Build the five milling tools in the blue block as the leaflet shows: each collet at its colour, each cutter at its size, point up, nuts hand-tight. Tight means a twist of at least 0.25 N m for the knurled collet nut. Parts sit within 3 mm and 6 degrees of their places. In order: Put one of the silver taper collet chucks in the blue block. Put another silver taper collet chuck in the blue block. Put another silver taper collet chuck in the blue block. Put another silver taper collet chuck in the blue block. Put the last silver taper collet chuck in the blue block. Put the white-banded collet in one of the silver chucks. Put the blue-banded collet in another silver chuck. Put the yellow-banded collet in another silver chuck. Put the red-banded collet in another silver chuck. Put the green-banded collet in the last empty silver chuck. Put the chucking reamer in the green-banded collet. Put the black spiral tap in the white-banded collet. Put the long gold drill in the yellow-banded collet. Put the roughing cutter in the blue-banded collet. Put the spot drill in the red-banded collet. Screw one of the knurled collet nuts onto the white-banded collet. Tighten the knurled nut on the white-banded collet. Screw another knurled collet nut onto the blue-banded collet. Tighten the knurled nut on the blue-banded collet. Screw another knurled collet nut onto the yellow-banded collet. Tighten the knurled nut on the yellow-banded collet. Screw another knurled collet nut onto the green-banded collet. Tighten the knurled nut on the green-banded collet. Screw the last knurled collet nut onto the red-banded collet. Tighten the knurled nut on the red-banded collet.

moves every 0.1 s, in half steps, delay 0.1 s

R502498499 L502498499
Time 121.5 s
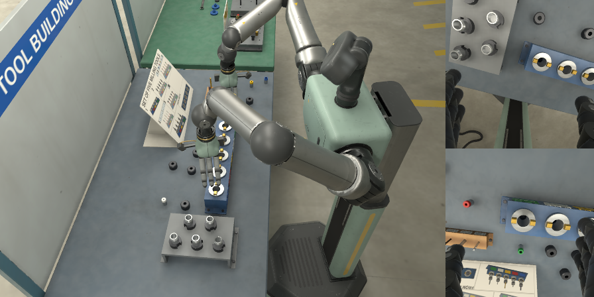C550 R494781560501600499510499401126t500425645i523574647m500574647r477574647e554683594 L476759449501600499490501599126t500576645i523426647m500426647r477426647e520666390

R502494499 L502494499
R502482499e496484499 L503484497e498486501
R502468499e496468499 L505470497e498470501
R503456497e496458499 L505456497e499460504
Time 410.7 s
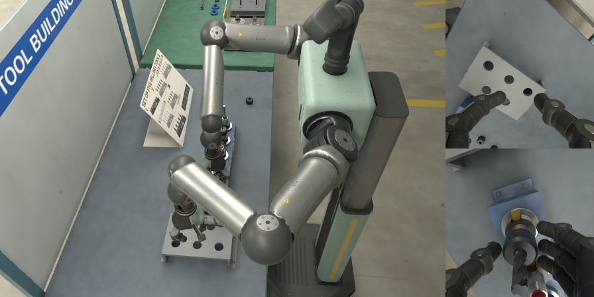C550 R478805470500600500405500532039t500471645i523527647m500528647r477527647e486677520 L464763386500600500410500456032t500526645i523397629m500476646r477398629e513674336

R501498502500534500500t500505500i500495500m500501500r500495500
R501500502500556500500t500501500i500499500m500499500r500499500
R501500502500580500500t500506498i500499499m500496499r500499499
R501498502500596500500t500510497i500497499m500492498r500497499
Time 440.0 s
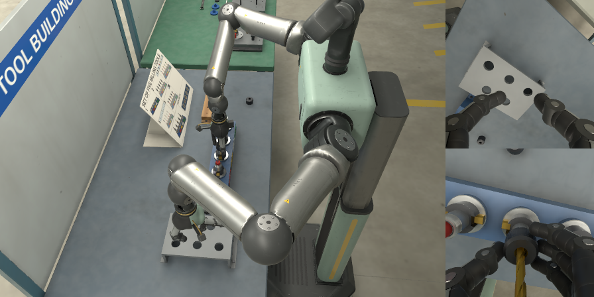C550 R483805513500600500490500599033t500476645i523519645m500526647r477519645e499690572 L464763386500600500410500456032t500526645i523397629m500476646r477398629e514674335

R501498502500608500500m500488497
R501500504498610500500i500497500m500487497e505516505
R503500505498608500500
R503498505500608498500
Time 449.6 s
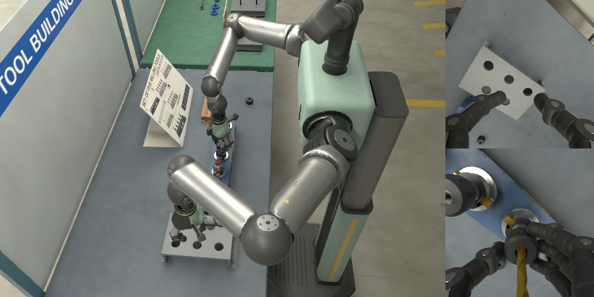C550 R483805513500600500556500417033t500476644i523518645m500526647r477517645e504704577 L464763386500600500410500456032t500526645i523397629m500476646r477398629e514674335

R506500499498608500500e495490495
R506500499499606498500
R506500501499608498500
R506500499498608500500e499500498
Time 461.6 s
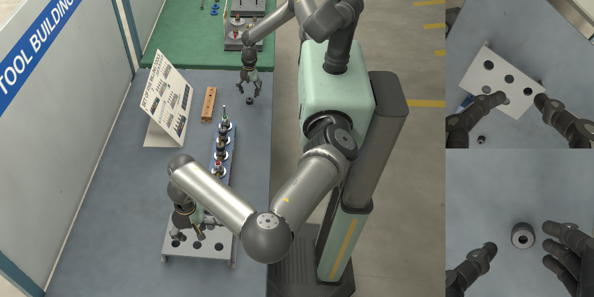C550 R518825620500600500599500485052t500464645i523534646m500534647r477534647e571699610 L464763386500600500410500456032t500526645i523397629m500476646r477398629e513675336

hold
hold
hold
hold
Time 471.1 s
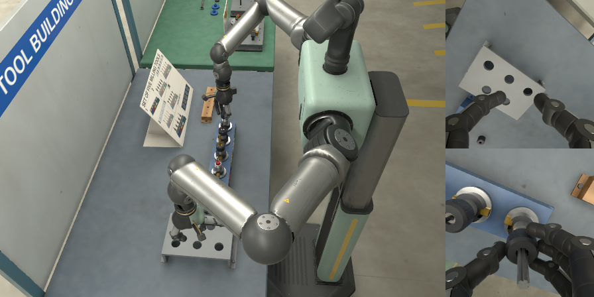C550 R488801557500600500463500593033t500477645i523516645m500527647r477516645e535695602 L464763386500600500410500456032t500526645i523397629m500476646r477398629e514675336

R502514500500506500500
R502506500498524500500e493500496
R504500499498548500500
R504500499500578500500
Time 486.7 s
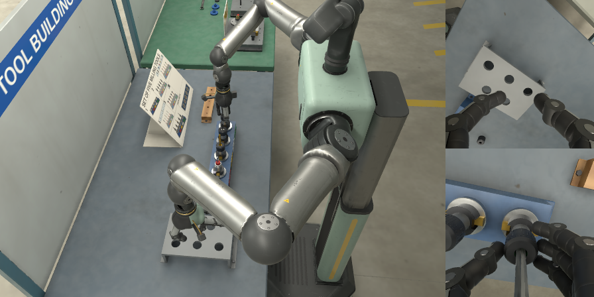C550 R488804557501600500491500600035t500474645i523522647m500527647r477522646e534697602 L464763386500600500410500456032t500526645i523397629m500476646r477398629e514675336

R502500500500610500500t500512496
R502500500500608500500t500513496i500495499m500489497r500495499
R504498501500608500500t500512497
R504498501500610500500t500511497i500498500e500506500
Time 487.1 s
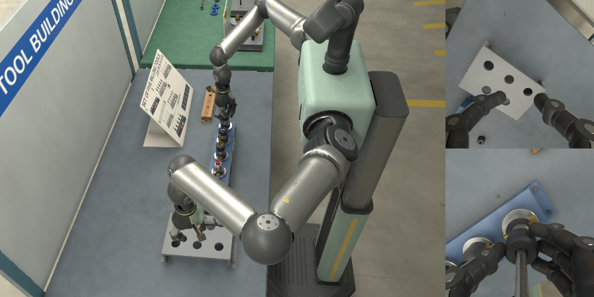C550 R488805557500600500565500576033t500476644i523519645m500527647r477518645e535698602 L464763386500600500410500456032t500526645i523397629m500476646r477398629e514674336

R504498501500610500500
R504498501500610500500m500488497
R504500499500610500500e498502500
R504500499500610500500
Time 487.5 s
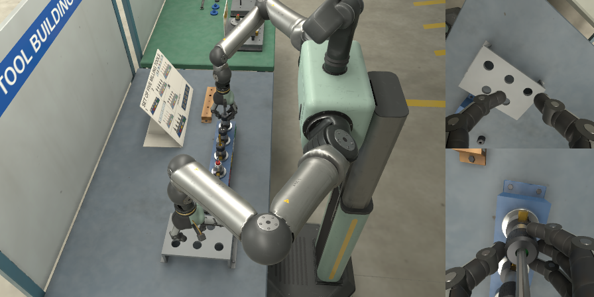C550 R488805557500600500600500503033t500476644i523517645m500527647r477516645e536700603 L464763386500600500410500456032t500526645i523397629m500476646r477398629e514675335

R504498499500612500500
R504498499498610500500
R504498499498608500500
R502498499500608500500e498502500
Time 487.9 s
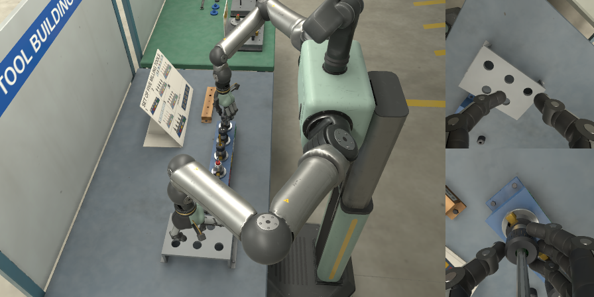C550 R488805557500600500570500429033t500476644i523517645m500527647r477516645e536701603 L464763386500600500410500456032t500526645i523397629m500476646r477398629e514675336

R503500497500610500500
R503498497500610500500
R502498499500610500500
R502498499500610500500e498502500
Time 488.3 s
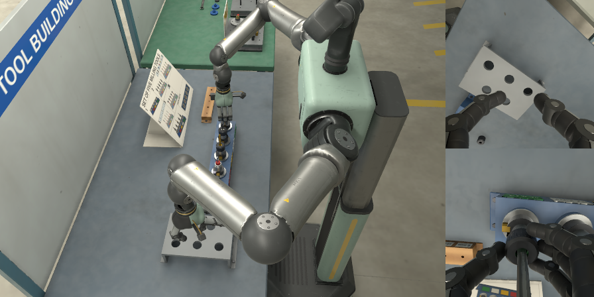C550 R488805558501600500497500400033t500476644i523517645m500527647r477516645e537702603 L464763386500600500410500456032t500526645i523397629m500476646r477398629e513674336

R500498498500608500500
R500498498500608500500t500511497i500499500m500487497r500499500
R500498498500608502500
R500498498500608502500
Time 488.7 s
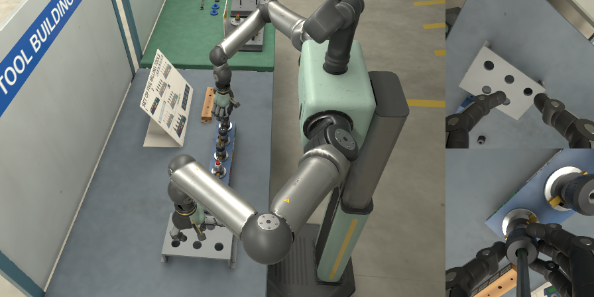C550 R488805557501600500425501434033t500476645i523517645m500527647r477516645e537703603 L464763386500600500410500456032t500526645i523397629m500476646r477398629e513674336

R500498500500608500500e498502500
R500498500500612500500
R498498501500606500500
R500498502500586500500
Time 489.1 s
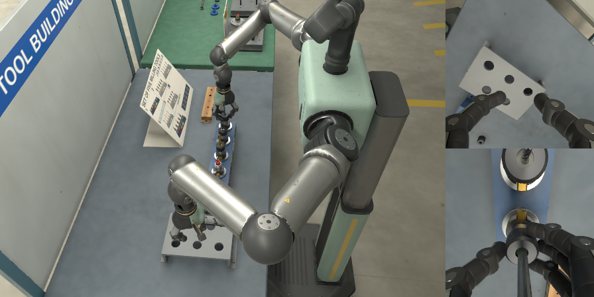C550 R488805557501600500400501509033t500476645i523516645m500527647r477515645e538705603 L464763386500600500410500456032t500526645i523397629m500476646r477398629e513674336

R500498502500562500500
R501500502500534500500
hold
hold
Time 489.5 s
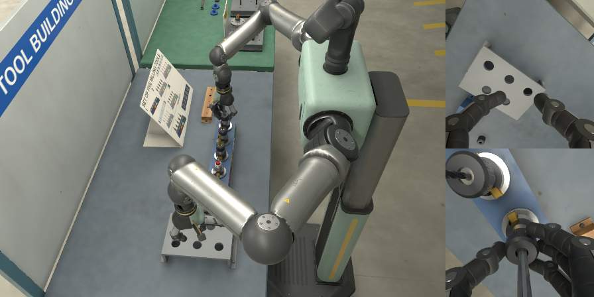C550 R488805557501600500416501555033t500476645i523516645m500527647r477515645e538706603 L464763386500600500410500456032t500526645i523397629m500476646r477398629e513674336

R500498502501498502500t500509497m500490498
R500498502501494502500t500503499m500497499
R501500502500482500500t500499500m500501500
R501500502500464500500i500501500r500501500e492490498
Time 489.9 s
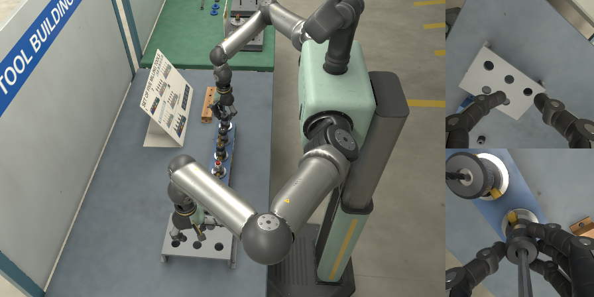C550 R488805557500600500416500554034t500476645i523516645m500527647r477515645e538706603 L464763386500600500410500456032t500526645i523397629m500476646r477398629e513675336

R500498502500436500500i500502500m500501500r500502500
R500498500500416500500t500499500m500501500
R502498500500404500500t500498500i500504500m500503500r500504500
R502498500500398500500t500494500i500510501m500506500r500510501
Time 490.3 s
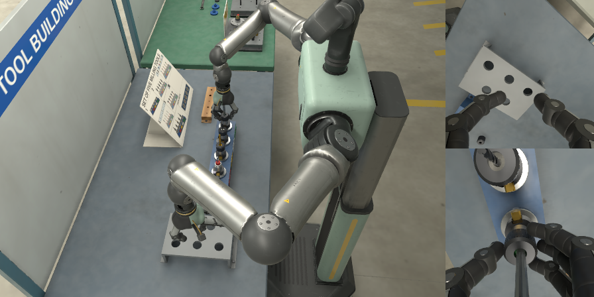C550 R488805557501600500401501515037t500473645i523517645m500528647r477517645e537704603 L464763386500600500410500456032t500526645i523397629m500476646r477398629e513675336

R502500500500398500500t500492499i500511501r500512501
R502500499500398502500i500510502m500503500r500510502e496492499
R502498499500396502500t500498500i500506501m500500499r500506501
R504498501502398500500m500498500r500503501
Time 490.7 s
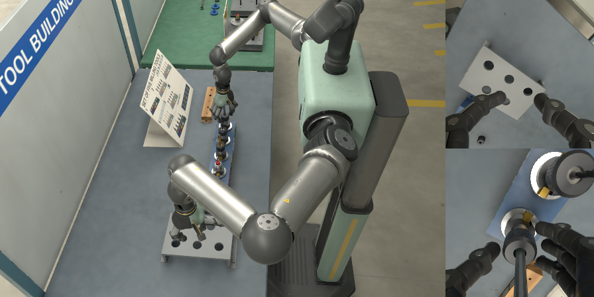C550 R488805557500600500419500442049t500467645i523527646m500533647r477527646e537703603 L464763386500600500410500456032t500526645i523397629m500476646r477398629e513674336

R504500501502398500500r500502500
R502498499500400500500i500501500
R502498499500398500500m500499500r500501500e492490498
R502498500500398500500
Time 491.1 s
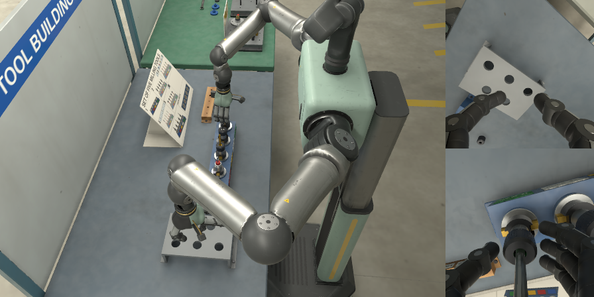C550 R488805557500600500482500402047t500467645i523530647m500532647r477530646e537703603 L464763386500600500410500456032t500526645i523397629m500476646r477398629e513674336

R500498500500396500500
R502500500502398500500
R502500499502398500500
R502498499500398500500e494492499
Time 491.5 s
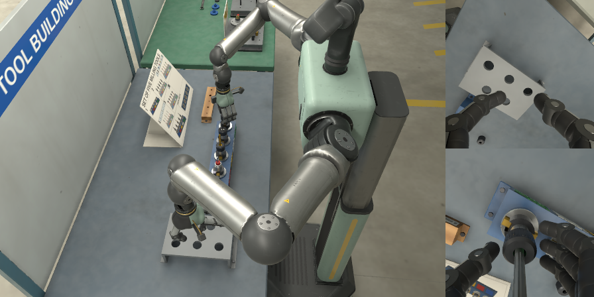C550 R488805557500600500555500417047t500467645i523531647m500531647r477531646e536701603 L464763386500600500410500456032t500526645i523397629m500476646r477398629e514675336

R502498500500400500500
R502498500500400502500
R502500499500398500500
R502498499500398500500e489490495
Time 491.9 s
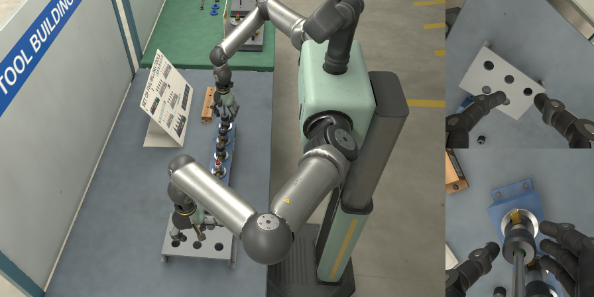C550 R488805557500600500599500487047t500467645i523531647m500531647r477531646e536700603 L464763386500600500410500456032t500526645i523397629m500476646r477398629e513675336

R502498500500396500500
R500498500500398502500
R502498499500398502500
R502498499500398500500
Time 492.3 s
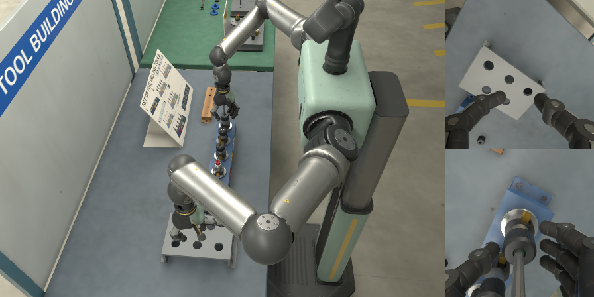C550 R488805557501600500585500552047t500467645i523531647m500531647r477531646e535699602 L464763386500600500410500456032t500526645i523397629m500476646r477398629e513674336

R502498500502398500500e489490495
R502500500500402502500
R502498499500418500500
R502498500500440500500
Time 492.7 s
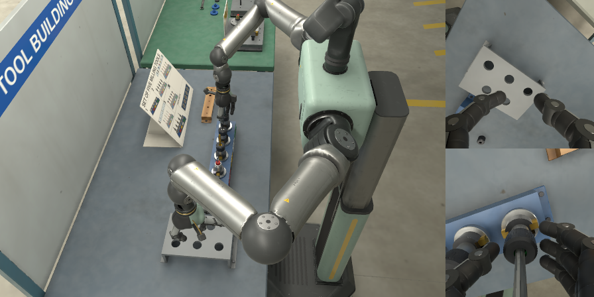C550 R488805557500600500526500596047t500467645i523531647m500531647r477531646e534697602 L464763386500600500410500456032t500526645i523397629m500476646r477398629e513674336

R502498500500468500500
R504500501500490500500
hold
hold
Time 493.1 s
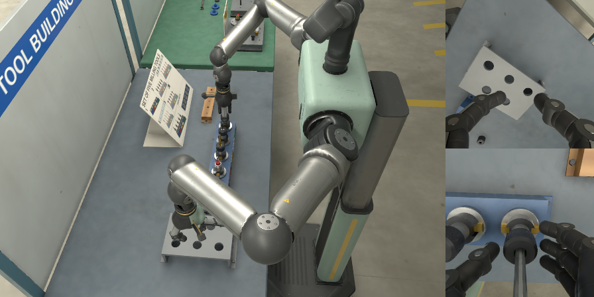C550 R488805557501600500498500600047t500467645i523531647m500531647r477531646e534697602 L464763386500600500410500456032t500526645i523397629m500476646r477398629e513674336

Rt500502500i500498500m500498500r500499500
R502498499500502500500t500505500i500495500m500494500r500495500
R502498500500504500500t500509500i500491500m500491500r500492500
R502498500500512500500t500511500i500489500m500489500r500489500
R502498500500532500500t500512500i500488500m500500499r500488500
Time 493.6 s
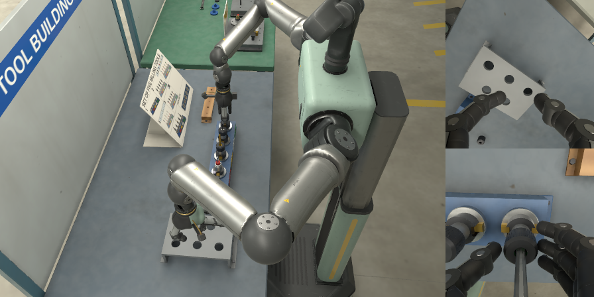C550 R488805557501600500499500600039t500471645i523527647m500527647r477527646e534697602 L464763386500600500410500456032t500526645i523397629m500476646r477398629e513674336

R502498499500556500500t500505498i500499499m500496498r500499499
R502500500500582500500t500517493i500496497m500488496r500496498e498502500
R501500502500600500500t500527486i500491495m500480494r500492495
R501498502500608500500r500491496
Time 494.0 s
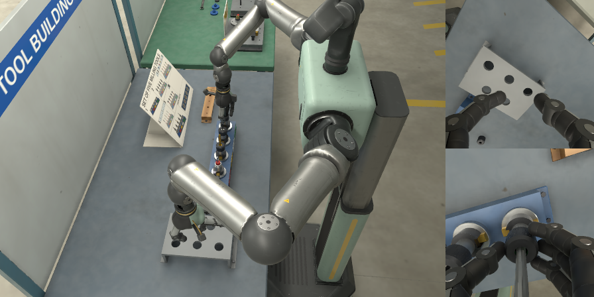C550 R488805557501600500547500588032t500477644i523518645m500527647r477519645e535698602 L464763386500600500410500456032t500526645i523397629m500476646r477398629e514675336

R503498503500608500500t500527487i500490497m500477493r500492497
R504498501500606500500r500496499e500504500
R504498501500606500500t500528486i500488496m500473491r500495499
R504498501500606500500
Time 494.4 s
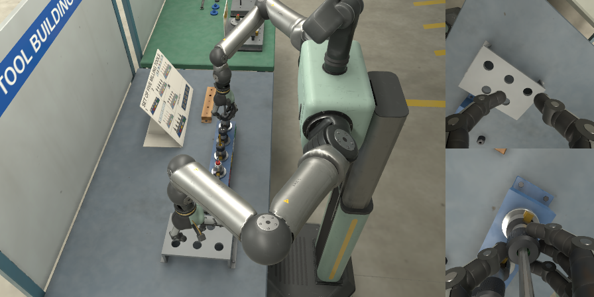C550 R488805557500600500593500537031t500479643i523516644m500527647r477511642e535699603 L464763386500600500410500456032t500526645i523397629m500476646r477398629e514674335

R504498501500608500500i500487496
R504498499500608500500e498502500
R504498499500606500500r500499500
R505498497500606500500
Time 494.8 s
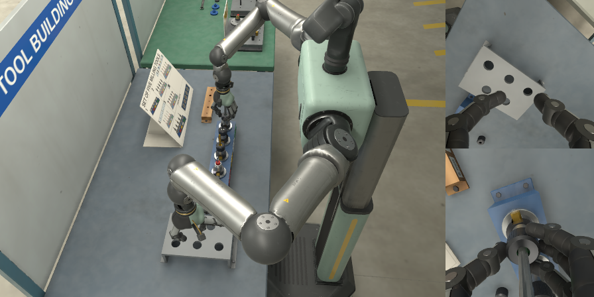C550 R488805558500600500591500458031t500479643i523516645m500527647r477510642e536700603 L464763386500600500410500456032t500526645i523397629m500476646r477398629e514675336

R505498497500610500500
R504498499500608500500
R504498499500608500500e500504500
R502498499500606502500
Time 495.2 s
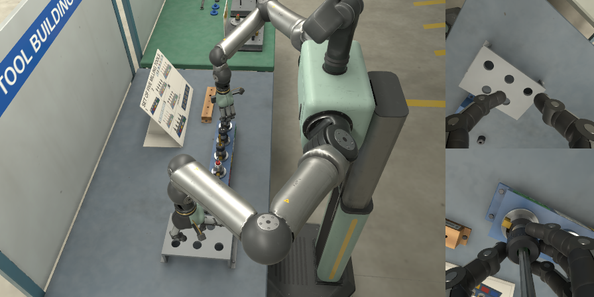C550 R488805557501600500533500406031t500479643i523516645m500527647r477510643e536702603 L464763386500600500410500456032t500526645i523397629m500476646r477398629e514675335

R502498499500608500500t500523490i500491496m500475492r500501500
R502498499500608500500t500522491m500476493r500501501e497506497
R502498499500610500500t500525489i500491496m500474492r500499500
R500498498500610500500t500528487i500491496m500472490r500495498
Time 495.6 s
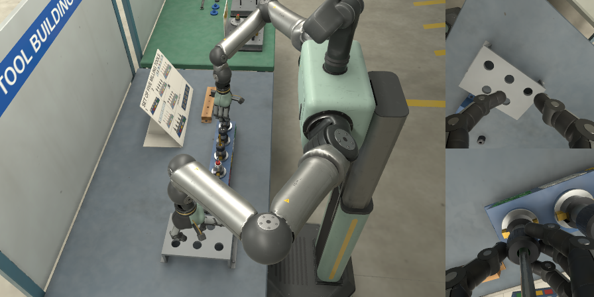C550 R488805557501600500456500410031t500479643i523514644m500528647r477512643e537703603 L464763386500600500410500456032t500526645i523397629m500476646r477398629e514675336

R500498498500482500500i500492497m500471490r500493497
Ri500496499m500470490r500489496
R500498500r500489496
hold
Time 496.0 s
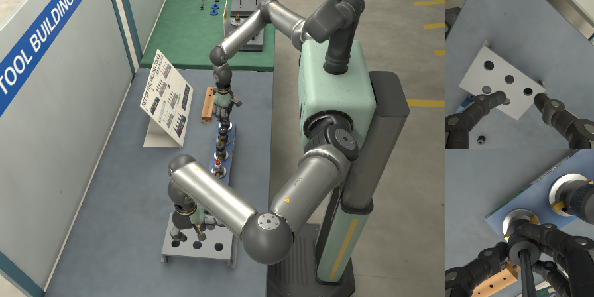C550 R488805557501600500443500418031t500480643i523511643m500528647r477513644e538704603 L464763386500600500410500456032t500526645i523397629m500476646r477398629e513674336

hold
R500496498t500521491i500496498m500477493r500493497
Rt500507498i500499500m500492499r500497499
R500494498t500499500i500501500m500501500r500501500
hold
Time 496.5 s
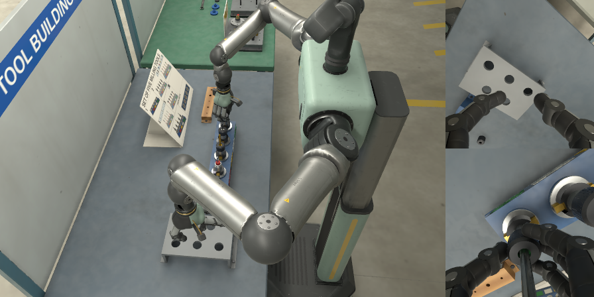C550 R488805557501600500444500417033t500479644i523512644m500529648r477514644e538704603 L464763386500600500410500456032t500526645i523397629m500476646r477398629e513674336

R500494498i500501500m500501500r500501500
R500490498500496500500t500500499i500501500r500501500
R500470498500484500500t500498500i500504500m500503500r500503500
R500444498500468500500t500493500i500512501m500505499r500511501
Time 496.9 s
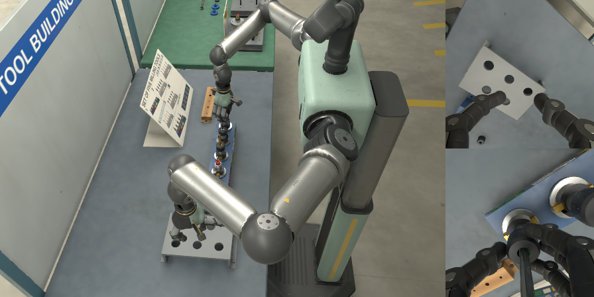C550 R488804557501600500446500416037t500476644i523513644m500530648r477515644e538704603 L464763386500600500410500456032t500526645i523397629m500476646r477398629e513674336

R502418499500448502500t500488500i500520501m500508499r500517501e505458505
R501406494500432500500t500490501i500517502m500506499r500515502e499436504
R487416476500420500500m500503500e472428489 Le498500501
R472438456500412500500m500499500e445430472
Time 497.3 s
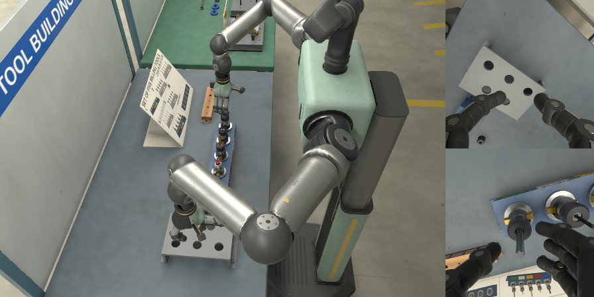C550 R487786556500600500486500401053t500466644i523531646m500537647r477531646e537691604 L464763386500600500410500456032t500526645i523397629m500476646r477398629e514674336

R457476438500408500500m500498500r500502500e422452456
R449510428502406500500m500497500e408480445
R450530426502406500500e409498441
R453532429500406500500m500498500e418502439
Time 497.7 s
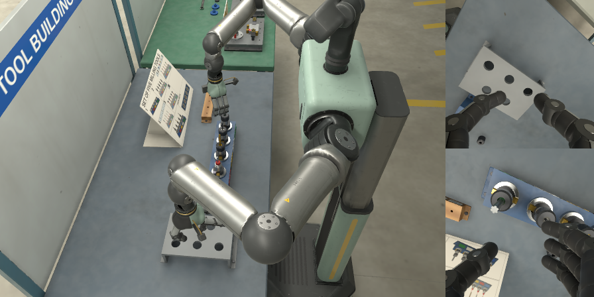C550 R479782545500600500546500411053t500465645i523533646m500536647r477533646e524684596 L464763386500600500410500456032t500526645i523397629m500476646r477398629e513674336

R455532430498406501500e427506437
R455532430498406501500
R455534431500406502500
R451536431500406502500
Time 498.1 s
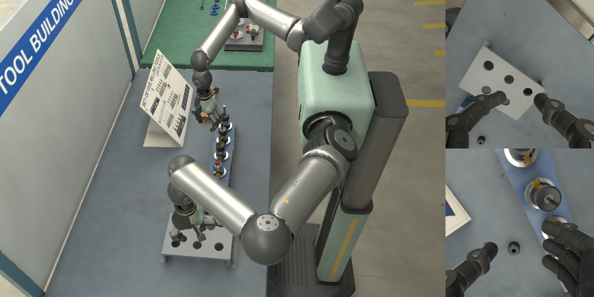C550 R469790530501600500593499462052t500465645i523533646m500535647r477534646e508685583 L464763386500600500410500456032t500526645i523397629m500476646r477398629e514675335

R451544429500406502500
R455550431499406504500
R458564436499408504500
R464574446500414502500
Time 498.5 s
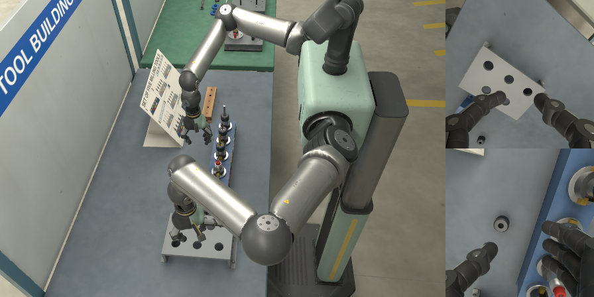C550 R457801512501600500592499540052t500465645i523533646m500534647r477534646e493691561 L464763386500600500410500456032t500526645i523397629m500476646r477398629e514675335

R473584458500422502500
R480586471500434502500
R491574486500458502500
R499554496500482502500
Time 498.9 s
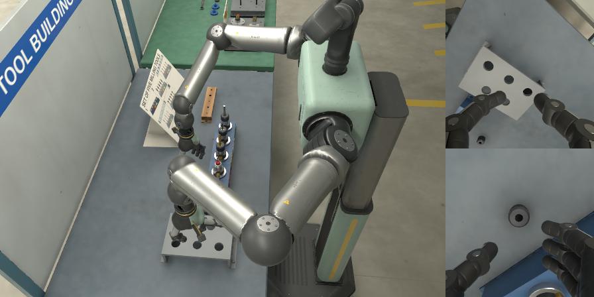C550 R451818504501600501561499579052t500465645i523533646m500534647r477534646e488699549 L464763386500600500410500456032t500526645i523397629m500476646r477398629e514675335

R501526502
R503508503500500502500
R501498502500500502500
hold
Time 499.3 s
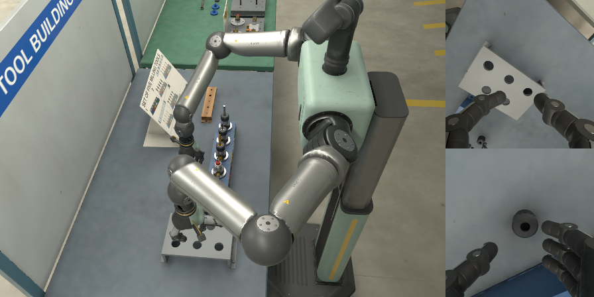C550 R450825503500600500555499584052t500465645i523533646m500534647r477534646e488703546 L464763386500600500410500456032t500526645i523397629m500476646r477398629e514675335

R501500504
R497508514
R494520523500502500500e510528511
R497534520
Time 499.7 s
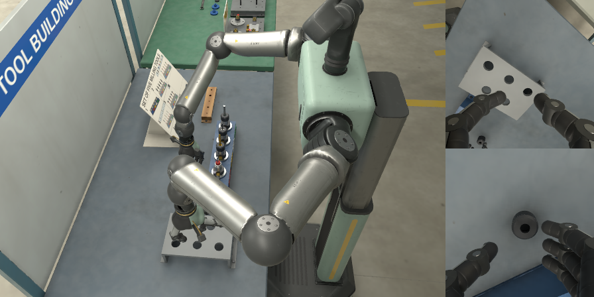C550 R449826504500600501555500584052t500465645i523533646m500534647r477534646e488704546 L464763386500600500410500456032t500526645i523397629m500476646r477398629e514675335

R499542512
R501536504
R502524500
R504512501
